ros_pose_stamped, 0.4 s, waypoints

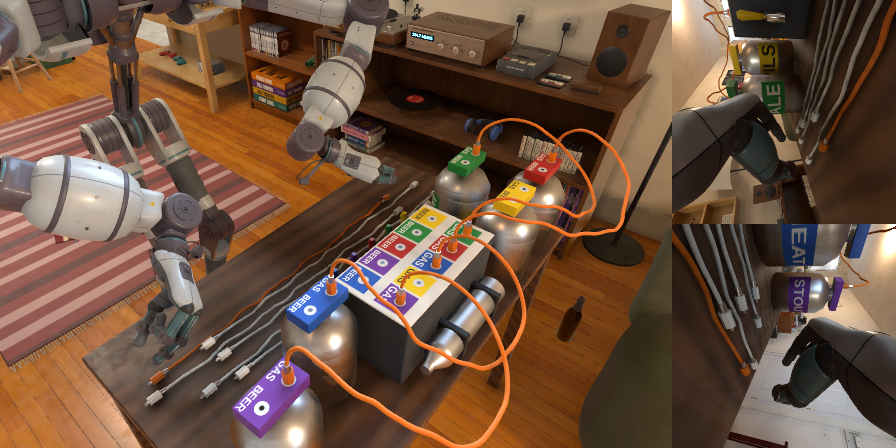R 660 -423 92, 5 -84 -54, 100 0 8, 23, tips 21 28 153, 22 89 155, 9 54 93. L 650 312 96, 4 83 -55, -100 0 -8, 24, tips 21 -27 153, 23 -89 155, 8 -54 93. Base. Camera 1249 -584 781, -51 59 -63, 76 65 -1
right_pose: {position: {x: 0.6595, y: -0.4228, z: 0.0923}, orientation: {x: 0.633, y: 0.609, z: -0.312, w: 0.362}}
right_gripper: {position: 0.0234}
right_thumb: {thumb_x: 0.0212, thumb_y: 0.0277, thumb_z: 0.1534}
right_index: {index_x: 0.0222, index_y: 0.0887, index_z: 0.1551}
right_middle: {middle_x: 0.0089, middle_y: 0.0541, middle_z: 0.0928}
left_pose: {position: {x: 0.6495, y: 0.3123, z: 0.0960}, orientation: {x: -0.637, y: 0.608, z: 0.310, w: 0.359}}
left_gripper: {position: 0.0239}
left_thumb: {thumb_x: 0.0214, thumb_y: -0.0271, thumb_z: 0.1529}
left_index: {index_x: 0.0226, index_y: -0.0888, index_z: 0.1548}
left_middle: {middle_x: 0.0083, middle_y: -0.0540, middle_z: 0.0929}
base: {forward: 0.0000, left: 0.0000, turn_left: 0.000}

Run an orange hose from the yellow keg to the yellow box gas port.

right_pose: {position: {x: 0.6580, y: -0.4236, z: 0.0790}, orientation: {x: 0.631, y: 0.610, z: -0.315, w: 0.362}}
right_gripper: {position: 0.0235}
right_thumb: {thumb_x: 0.0212, thumb_y: 0.0274, thumb_z: 0.1538}
right_index: {index_x: 0.0220, index_y: 0.0886, index_z: 0.1550}
right_middle: {middle_x: 0.0088, middle_y: 0.0541, middle_z: 0.0924}
left_pose: {position: {x: 0.6458, y: 0.3153, z: 0.0784}, orientation: {x: -0.636, y: 0.608, z: 0.313, w: 0.358}}
left_gripper: {position: 0.0240}
left_thumb: {thumb_x: 0.0210, thumb_y: -0.0267, thumb_z: 0.1531}
left_index: {index_x: 0.0225, index_y: -0.0884, index_z: 0.1548}
left_middle: {middle_x: 0.0083, middle_y: -0.0542, middle_z: 0.0931}
base: {forward: 0.0000, left: -0.0001, turn_left: 0.000}
